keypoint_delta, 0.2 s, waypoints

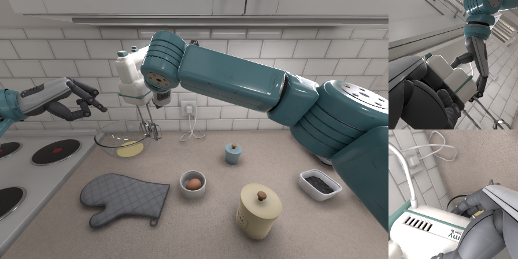R -126 117 465, -51 -9 86, 8 98 15, 67, tips 15 9 124, 21 91 125, 4 91 125. L -240 155 355, 58 63 51, -54 77 -33, 0, tips 21 -44 80, 17 -48 124, 6 -43 75. Base. Head 0 31. Camera 465, 0 52 85, 100 0 0

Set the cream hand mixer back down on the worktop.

R500499499502513502498483498t504544489i500464495m501478496 L500499499500501500500501500t500500501i500500500m499500500 B502436521
